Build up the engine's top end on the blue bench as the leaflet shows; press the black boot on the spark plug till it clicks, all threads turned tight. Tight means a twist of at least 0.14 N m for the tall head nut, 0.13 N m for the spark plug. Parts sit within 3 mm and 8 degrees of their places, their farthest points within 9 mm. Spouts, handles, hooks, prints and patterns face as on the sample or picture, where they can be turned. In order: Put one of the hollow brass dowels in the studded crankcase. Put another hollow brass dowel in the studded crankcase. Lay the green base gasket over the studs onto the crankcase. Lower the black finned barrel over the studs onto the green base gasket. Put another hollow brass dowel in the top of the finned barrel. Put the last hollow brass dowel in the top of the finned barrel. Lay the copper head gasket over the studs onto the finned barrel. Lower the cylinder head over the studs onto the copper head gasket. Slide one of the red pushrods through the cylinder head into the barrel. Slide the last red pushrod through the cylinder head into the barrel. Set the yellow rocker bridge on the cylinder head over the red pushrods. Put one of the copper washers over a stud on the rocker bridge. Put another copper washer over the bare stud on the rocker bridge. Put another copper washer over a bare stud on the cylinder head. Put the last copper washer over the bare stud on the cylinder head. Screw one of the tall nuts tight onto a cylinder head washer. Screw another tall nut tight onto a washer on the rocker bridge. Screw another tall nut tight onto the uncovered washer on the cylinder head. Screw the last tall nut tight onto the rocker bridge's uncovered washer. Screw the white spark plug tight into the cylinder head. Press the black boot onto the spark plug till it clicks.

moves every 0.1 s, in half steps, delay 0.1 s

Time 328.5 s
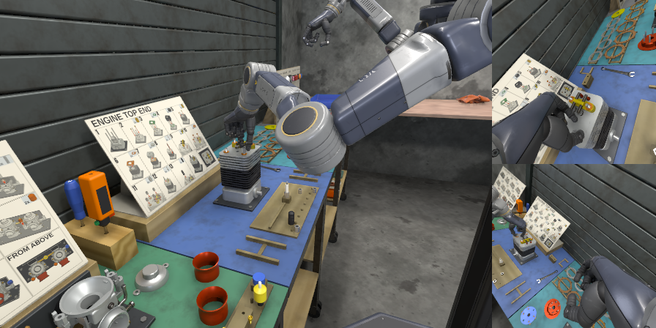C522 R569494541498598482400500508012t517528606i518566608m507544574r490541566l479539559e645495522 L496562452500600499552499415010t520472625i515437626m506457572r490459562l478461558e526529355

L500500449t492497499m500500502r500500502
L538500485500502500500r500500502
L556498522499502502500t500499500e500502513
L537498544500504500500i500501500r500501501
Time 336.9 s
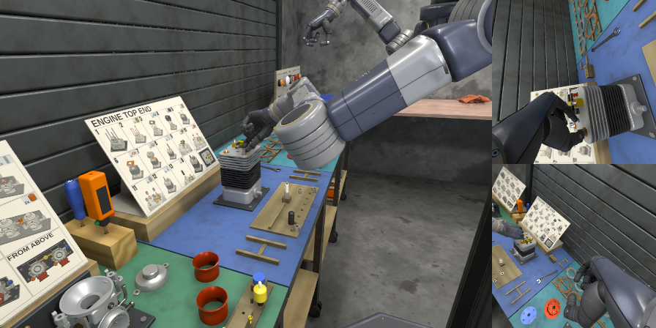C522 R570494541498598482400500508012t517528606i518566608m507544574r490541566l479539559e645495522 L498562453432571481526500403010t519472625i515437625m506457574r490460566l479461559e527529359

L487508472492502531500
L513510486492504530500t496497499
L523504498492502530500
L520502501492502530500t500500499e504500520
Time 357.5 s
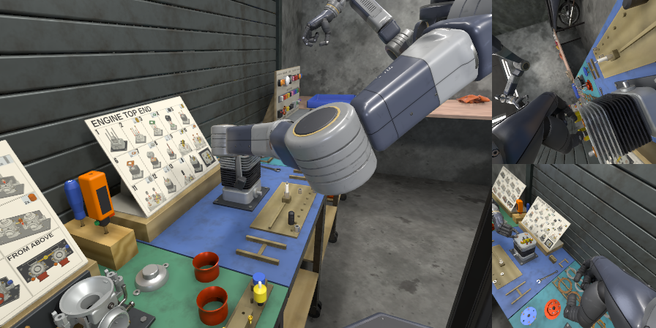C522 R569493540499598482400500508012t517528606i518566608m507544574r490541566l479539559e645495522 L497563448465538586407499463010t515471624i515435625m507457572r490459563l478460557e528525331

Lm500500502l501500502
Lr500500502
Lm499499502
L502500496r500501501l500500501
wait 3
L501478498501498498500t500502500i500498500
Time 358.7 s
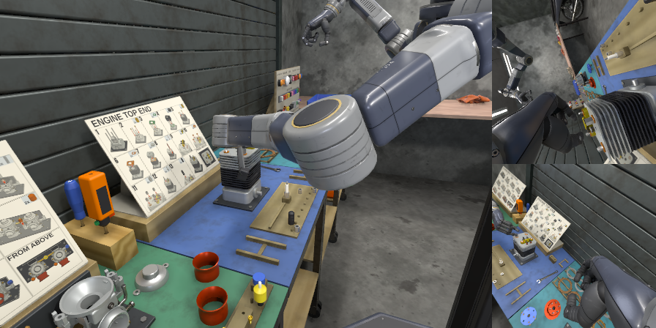C522 R568494540499598482400500508012t517528606i518566608m507544574r490541566l479539559e645495522 L497556448462541583410504457013t515473625i515434625m506456575r490460566l478461560e526521328

L521478503493470477500
L529498505493472477500
L538516505493472477500
L543526507493472477500
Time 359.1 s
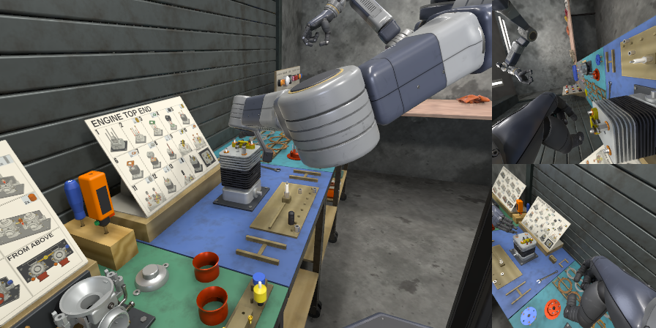C522 R569493540499598482400500508012t517528606i518566608m507544574r490541566l479539559e645495522 L501552449453553571423516438013t515473625i515434625m506456575r490460566l478461560e524512325

L545528508493472477500
L543530507493470477500
L543530507495470478500
L543530507495472478500
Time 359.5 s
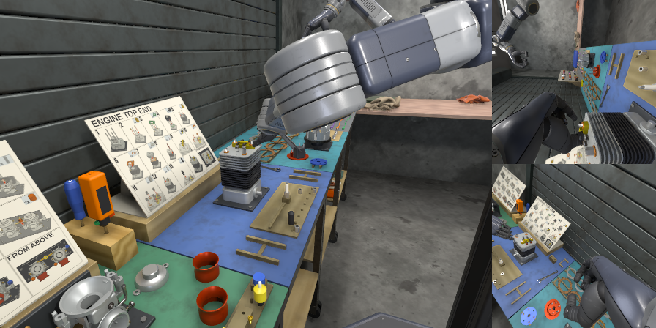C522 R569493540499598482400500508012t517528606i518566608m507544574r490541566l479539559e644495522 L510559450450565557443524422013t515473625i515434625m506456575r490460566l478461560e520503329

L543530507493472477500
L541530506493472477500
L541530506493472477500
L543530507493472477500
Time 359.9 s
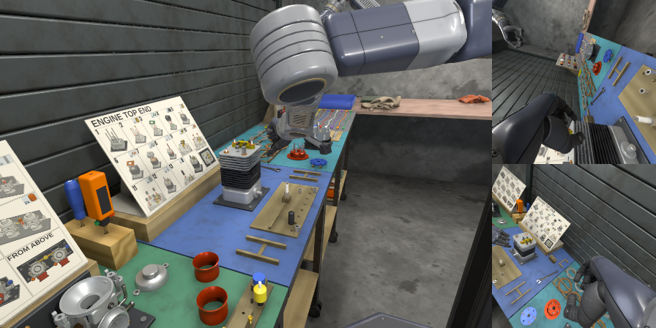C522 R569494540499598482400500508012t517528606i518566608m507544574r490541566l479539559e645495522 L520566452452576543467529410013t515473625i515434625m506456575r490460566l478461560e516498340

L543532507493472477500
L541532506493470477500
L541530506493470477500
L541530506493472477500
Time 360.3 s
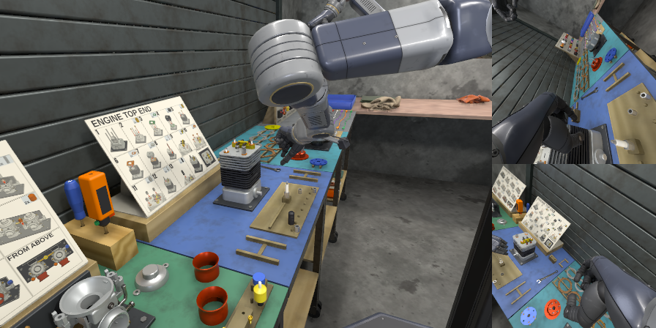C522 R569494540499598482400500508012t517528606i518566608m507544574r490541566l479539559e644495522 L529574454459587528493528404013t515473625i515434625m506456575r490460566l478461560e515501352

L541532506492472479500
L540532508492472479500e512530548
L540532508493472477500
L541530506493472477500
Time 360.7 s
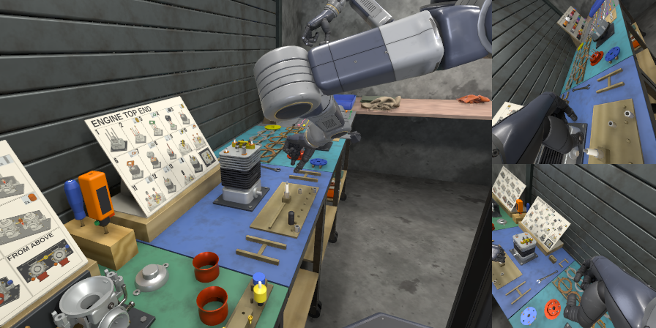C522 R569494540499598482400500508012t517528606i518566608m507544574r490541566l479539559e644495522 L538582455470594515519522404013t515473625i515434625m506456575r490460566l478461560e518509361

L539532506493472477500
L539532506493472477500
L539532506493472477500e523534531
L535530506494474480500e522530528
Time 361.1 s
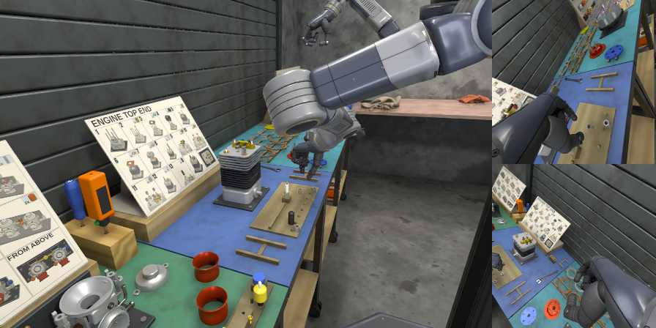C522 R569494540499598482400500508012t517528606i518566608m507544574r490541566l479539559e644495522 L548590457486599505542511410013t515473625i515434625m506456575r490460566l478461560e522518369

L529528505495478482500e521528521
L521528503497486488500e516524512
L512526499499492493500e513518506
L505514498
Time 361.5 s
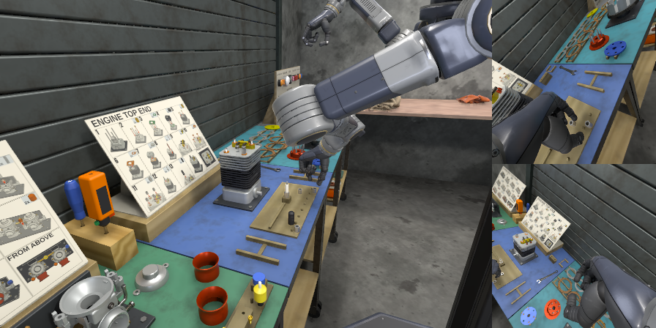C522 R569494540499598482400500508012t517528606i518566608m507544574r490541566l479539559e644495522 L555597458499600500557501418013t515473625i515434625m506456575r490460566l478461560e527524374

hold
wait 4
L499498497
hold
hold
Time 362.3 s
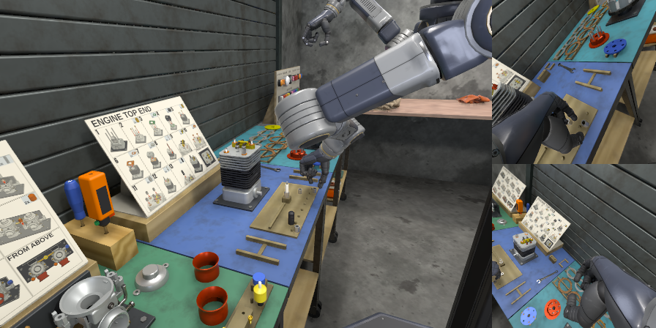C522 R569494540499598482400500508012t517528606i518566608m507544574r490541566l479539559e644495522 L555599459500600500559500419013t515473625i515434625m506456575r490460566l478461560e528525374

L502498496
hold
L500500500500504500500
L501504503500512500500
L501506507500520500500
L502508510500524500500
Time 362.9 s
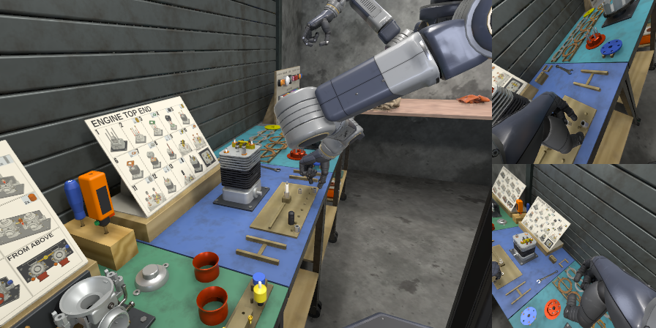C522 R569494540499598482400500508012t517528606i518566608m507544574r490541566l479539559e644495522 L555599459500600500553500415013t515473625i515434625m506456575r490460566l478461560e527525374

L503512508502522501500
L502516505502514501500
L502518501500506500500e501498507
L501522498500502500500
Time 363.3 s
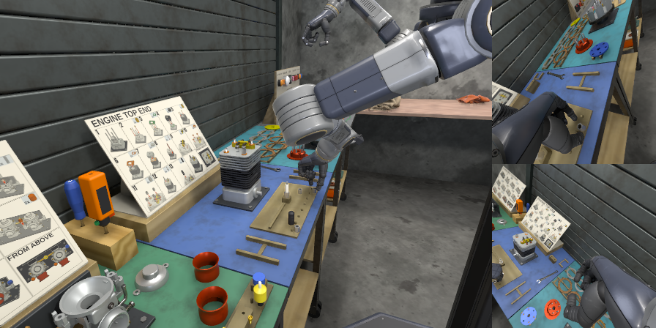C522 R569494540499598482400500508012t517528606i518566608m507544574r490541566l479539559e644495522 L555602461500600500541500409013t515473625i515434625m506456575r490460566l478461560e527524374

L501518498
hold
hold
L502498496
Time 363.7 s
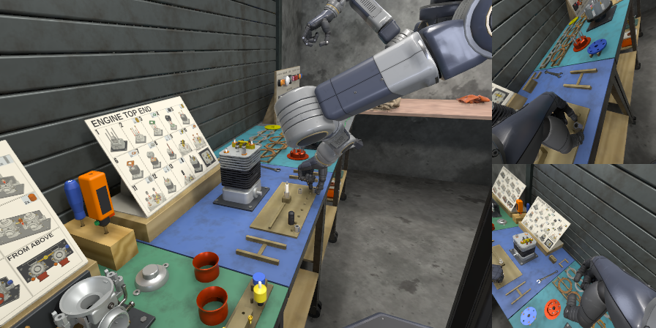C522 R569494540499598482400500508012t517528606i518566608m507544574r490541566l479539559e644495522 L555605461500600500541500409013t515473625i515434625m506456575r490460566l478461560e527525375

hold
Lt500494500i500504500
hold
Lt500494500i500505500
Lt500494500i500505500
Lt500495500i500505500
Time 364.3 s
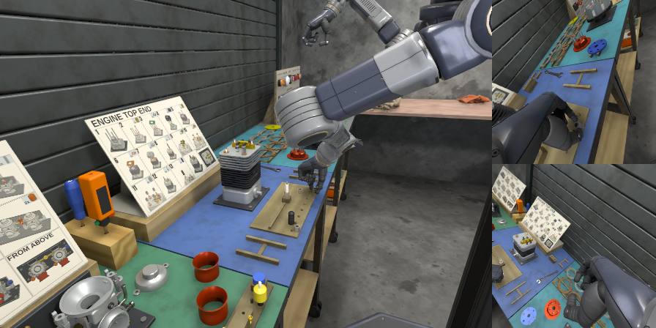C522 R569494540499598482400500508012t517528606i518566608m507544574r490541566l479539559e644495523 L555605461500600500541500409006t515467625i516438625m506456575r490460566l478461560e527525374

Lt500495500i500505500
Lt501496498i501504498m500500499
Lt501491496i502509496m500501497r500499498l501500498
Lt501486494i502514494r500500497
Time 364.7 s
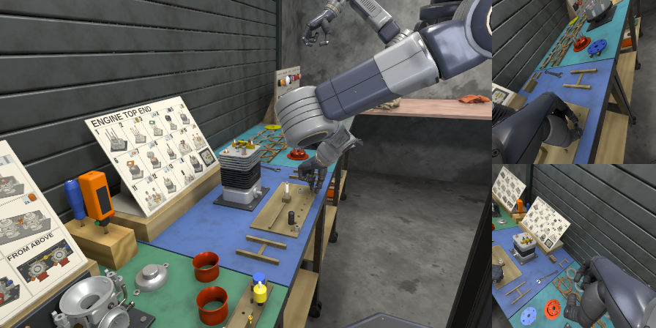C522 R569494540499598482400500508012t517528606i518566608m507544574r490541566l479539559e644495522 L555605461500600500541500409002t515465625i516440626m506456575r490460566l478461560e527525374

Lt501485495m500500497l501499497
Li502513496m500500497r500500497
Lt502486496m500500497r500500497l501500498
Lm500500497l500500498
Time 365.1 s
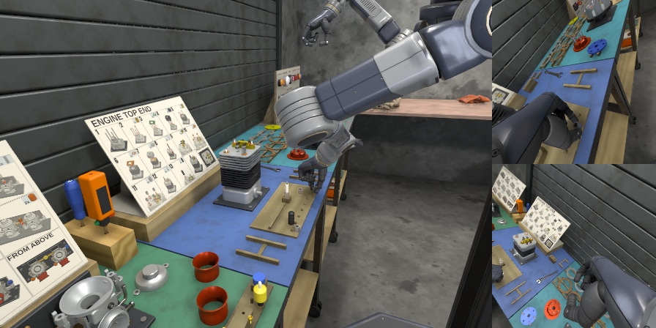C522 R569494540499598482400500508012t517528606i518566608m507544574r490541566l479539559e644495523 L555605461500600500541500409000t515464624i516441625m506456571r490460563l479460557e527525374

Lm500500497r500500497l500500498
L501488498
L501470498m500500497r500499497l500499498
L501448498500498500500
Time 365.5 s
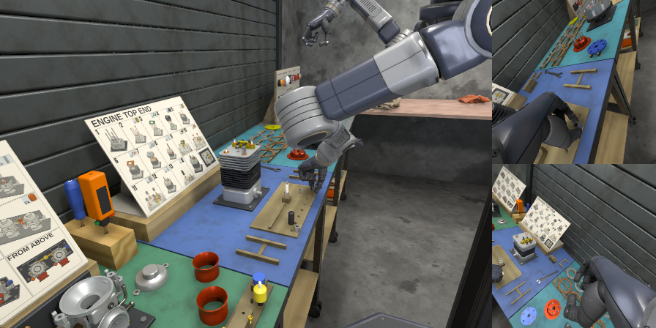C522 R569494540499598482400500508012t517528606i518566608m507544574r490541566l479539559e644495522 L555605461500600500541500409000t515464624i516441625m506456568r490460560l478460554e527524374

L501424498500496500500m500500497r500499498l500499498e481462502
L492408498502494501500e476450500
L476404500502494501500m500500497r500499498l500499498e476446495
L454414503502494501500e477446489
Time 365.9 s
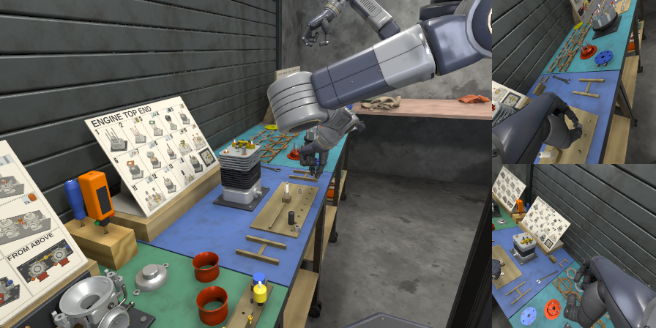C522 R569494540499598482400500508012t517528606i518566608m507544574r490541566l479539559e644495522 L555589462499600501544501410000t515464624i516441625m506456565r490459558l478459552e523517374

L430430507502494501500
L414444508500494500500t502487495m500499499r500498499
L409450510500492500500e484456479
L409452510502492501500e488462483
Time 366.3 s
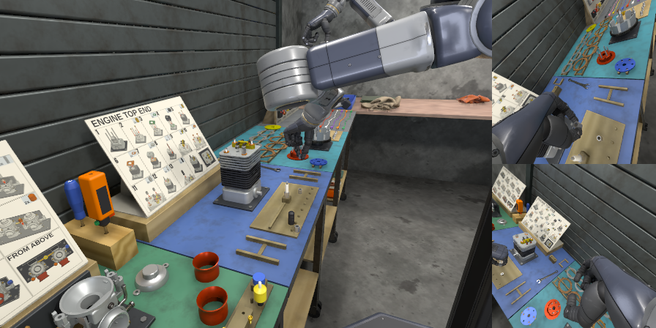C522 R569494540499598482400500508012t517528606i518566608m507544574r490541566l479539559e644495522 L540573463499600502548502412000t515464624i516441625m506456563r490458556l478458551e518506369

L409450510502494501500e490464484
L407450509502494501500e493468488
L409450510502494501500e495472496
L409452510502494501500e497476501
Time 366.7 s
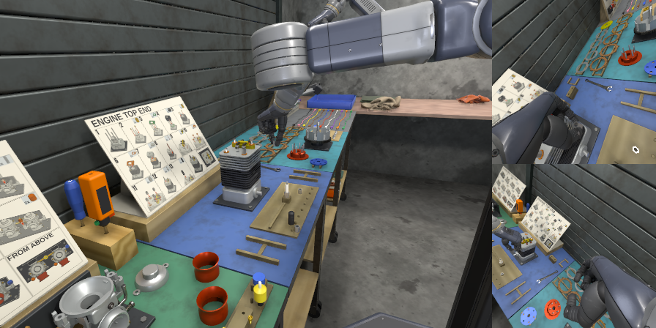C522 R569494540499598482400500508012t517528606i518566608m507544574r490541566l479539559e645495522 L519562466499600502552503415001t515464624i516441625m506455562r490457556l478458551e516498366

L407452509503494504500e498480504
L412454509503494504500e500484504
L419458508502494501500e502490510
L436478505502494501500e502494514
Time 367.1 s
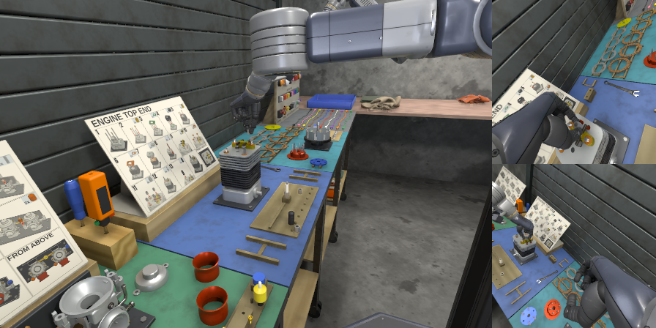C522 R569494540499598482400500508012t517528606i518566608m507544574r490541566l479539559e645495522 L499552468497600503556504417001t515464624i516441625m506455562r490457556l478458551e515493365

L463512502
L485532499
L495534497
L500524496
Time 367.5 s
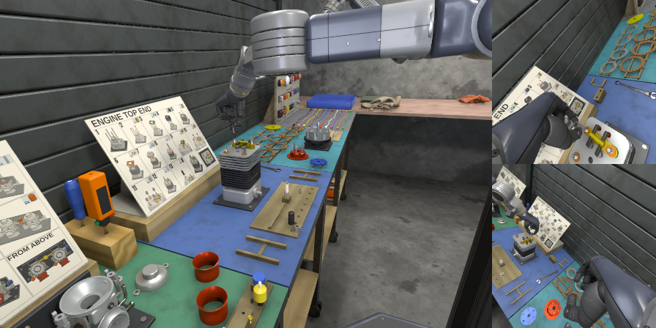C522 R569494540499598482400500508012t517528606i518566608m507544574r490541566l479539559e645495522 L489553469497600504558505419001t515464624i516441625m506455562r490457556l478458551e516494368

hold
L502502496
hold
hold
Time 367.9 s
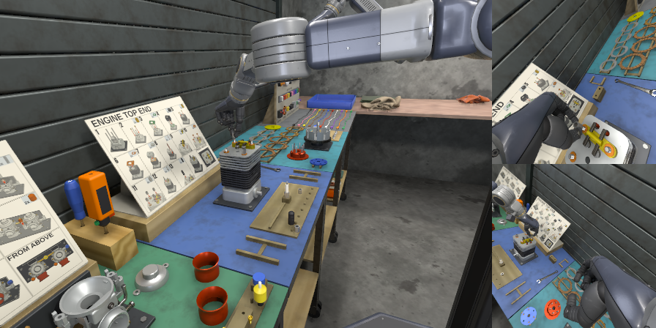C522 R569493540499598482400500508012t517528606i518566608m507544574r490541566l479539559e645495522 L489556469497600504558505419001t515464624i516441625m506455562r490457556l478458551e516496368

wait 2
L504498497
L504498495501498498500
L503502495
L502508496
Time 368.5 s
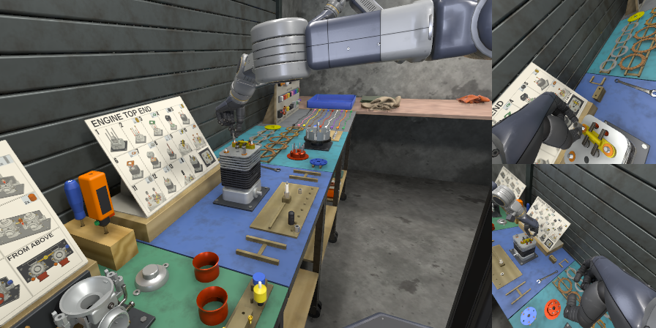C522 R569494540499598482400500508012t517528606i518566608m507544574r490541566l479539559e644495523 L489556469498600504559505419001t515464624i516441625m506455562r490457556l478458551e516496368

L501510498
L501510498
L502510496
L502508496
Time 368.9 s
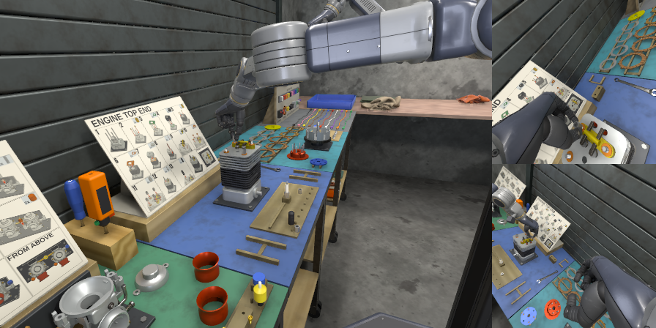C522 R569494540499598482400500508012t517528606i518566608m507544574r490541566l479539559e644495523 L489559469498600504559505419001t515464624i516441625m506455562r490457556l478458551e516497368

hold
hold
L504502497
hold
L502500496498500499500t501491497i501511496
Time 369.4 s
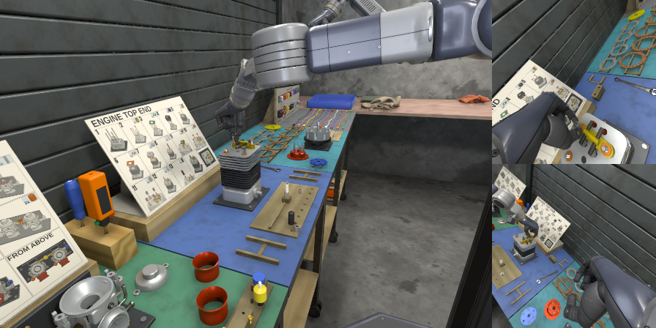C522 R569494540499598482400500508012t517528606i518566608m507544574r490541566l479539559e645495522 L489559469498600504559505420001t515463624i516441625m506455562r490457556l478458551e516498368

L501498498495500497500t501497499i501504499
L500494500493500497500t500501500i500499500
L498492499495502496500t500502500i500498500
L495494491t500503500i499496500
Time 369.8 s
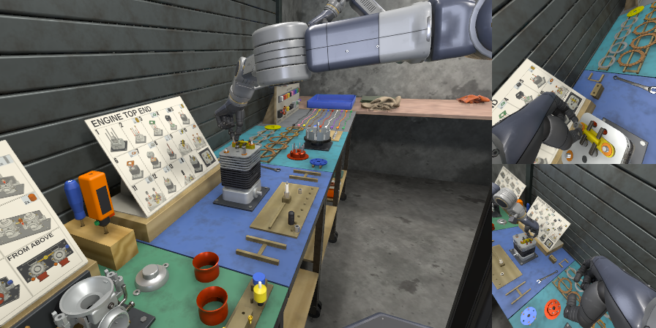C522 R569494540499598482400500508012t517528606i518566608m507544574r490541566l479539559e645496522 L488559469500600500559500419003t515466624i516440626m506455562r490457556l478458551e517497370

L493496477500502500500e496496485
L497498470500504500500i500498500e495494473
L523498493m500500501
L544500523500502500500t500501500m500500502r500501502l500500503
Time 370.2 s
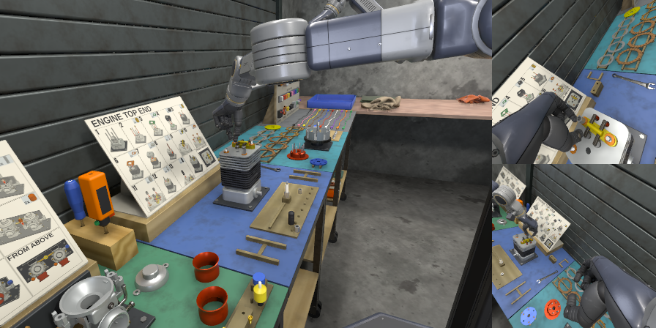C522 R569493540499598482400500508012t517528606i518566608m507544574r490541566l479539559e645495522 L488558465500600500557500418007t515468624i515437626m506455562r490457556l478458551e516496367

L532500544500504500500m500503504l501502504
L501500545i501507499l501502504
L460498510500502500500t500501500m500502504r500501502l500501502
L449498471502504501500m500499507r500502507l500500502
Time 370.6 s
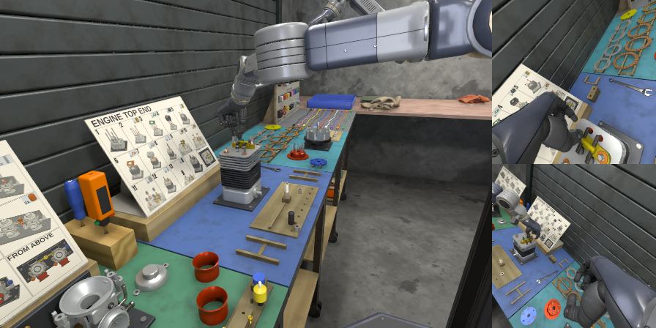C522 R569494541499598482400500508012t517528606i518566608m507544574r490541566l479539559e645495522 L490559474500600499556499417007t515469624i515436626m506458566r490458558l478460555e518497374

L470498448502504501500i499500500m500498505l500500502e489500459
L499500446t491497500i499500500m500499504
L535500481500502500500t494497500i500499500m500500502l500500501
L554500521500504500500t499499500m500500502r500500501l500500501
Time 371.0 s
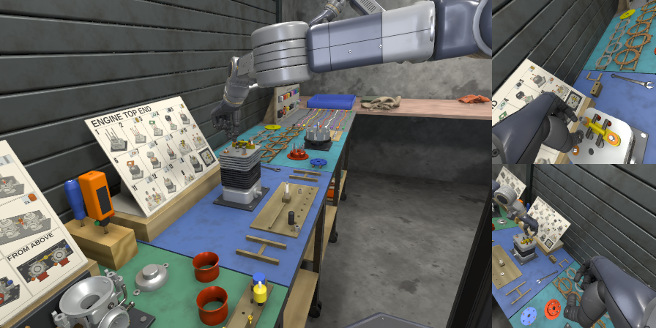C522 R568493540499598482400500507012t517528606i518566608m507544574r490541566l479539559e644495523 L487559465500600500554500416008t515470624i515437626m506457571r490460564l478460557e516497367

L534498545i500501500m500500502l500500501
L510498549501504498500t501501500i501506499
L464496510499504502500r500500501l501501502
L447498472500504500500i500501500e498504495
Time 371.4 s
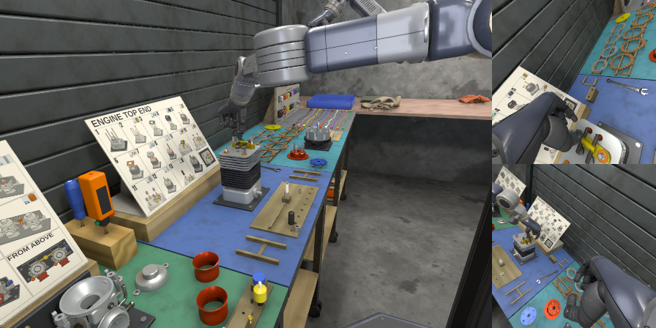C522 R569494541498598482400500508012t517528606i518566608m507544574r490541566l479539559e645495522 L490559474500600500552500414008t515469624i515437626m506457573r490460565l478460558e517498373

L466500451e491496463
L495500445501502503500t491497499e488496452
L536500480t494497499
L557498520500502500500t499499500
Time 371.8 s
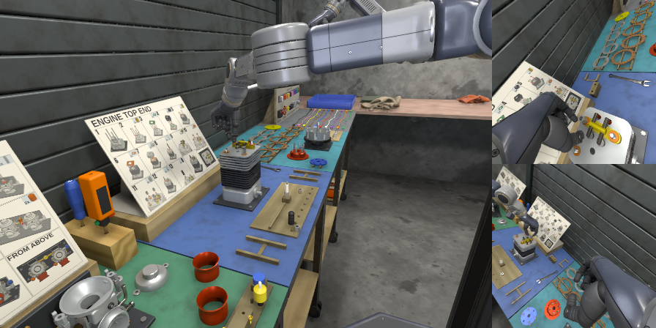C522 R568493540499598482400500507012t517528606i518566608m507544574r490541566l479539559e644495523 L487559465500600500550500413008t515470624i515437626m506457574r490460566l479461559e516498366

L535498543498504499500
L513500551
L465498512500502500500
L448498475502504501500
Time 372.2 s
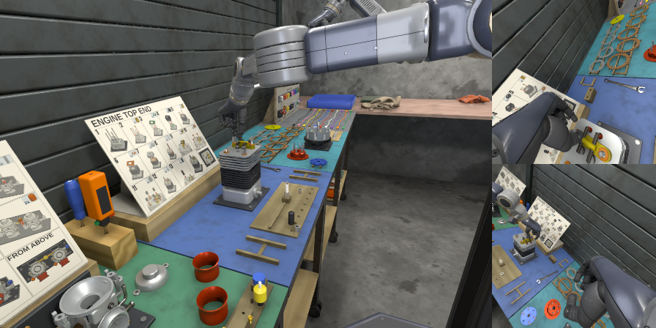C522 R569494541499598482400500508012t517528606i518566608m507544574r490541566l479539559e645495522 L491559474500600499548499412008t515470625i515437626m506457574r490460566l479461559e517498373

L466498451e491504469
L493500446500502500500t491497499e489494453
L535500479t494497499
L557500516500502500500t499499500m500500501
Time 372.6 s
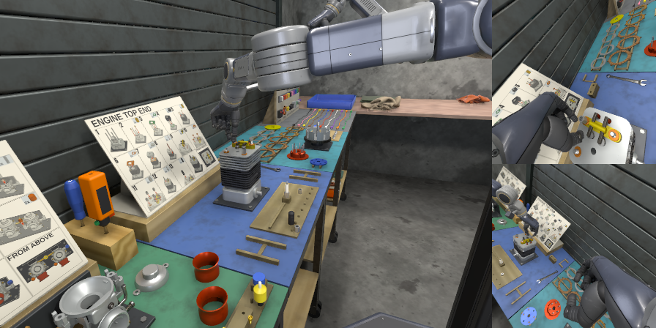C522 R568493540499598482400500507012t517528606i518566608m507544574r490541566l479539559e644495523 L487559465501600500546500411008t515470625i515437626m506457574r490460566l479461559e516499367

L537498542500504500500
L515498552i501506498
L466496515499504502500t501500500
L446500479
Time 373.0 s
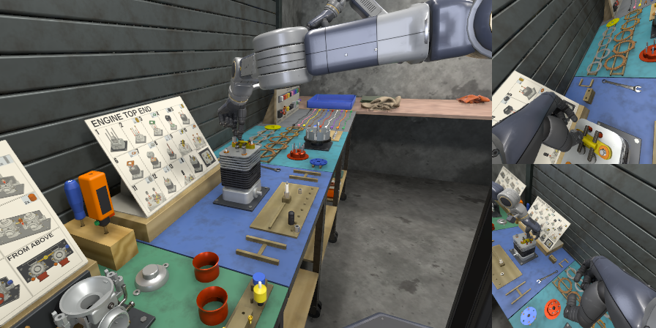C522 R569494541498598482400500508012t517528606i518566608m507544574r490541566l479539559e645495522 L491559474501600500544499410008t514470625i515437625m506457575r490460566l479461559e517499372

L462500453502502501500i500499500
L491502445502502501500t491497499e488496452
L532500475t492497499
L558498514500504500500t498499499
